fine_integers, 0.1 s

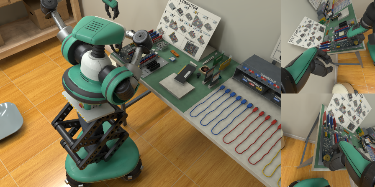R 358 201 888, 0 0 -100, 92 -38 0, 9, tips 16 31 124, 16 65 126, 7 45 63, -10 43 56, -22 42 50. L 455 365 1024, 1 0 -100, -49 87 0, 13, tips 15 -33 125, 24 -61 126, 7 -61 126, -10 -41 66, -21 -39 59. Base. Camera -416 -951 1964, 44 51 -74, 76 -65 -1
35761,20149,88791,26082,17461,-42,939,1551,3051,12436,1564,6521,12579,655,4459,6281,-989,4310,5574,-2173,4151,5050,45528,36522,102433,-7941,30298,-39,1312,1538,-3262,12474,2402,-6086,12610,673,-6062,12554,-971,-4065,6602,-2135,-3947,5948,0,0,0

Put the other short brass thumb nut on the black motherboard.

35759,20086,89686,23171,21152,-44,1186,1597,2850,12433,1611,6719,12576,652,4466,6282,-1001,4334,5566,-2095,4177,5102,45520,36439,102479,-7941,30294,-35,1373,1542,-3225,12474,2400,-6080,12606,678,-5986,12555,-972,-4064,6612,-2094,-3951,5923,7,-5,-3
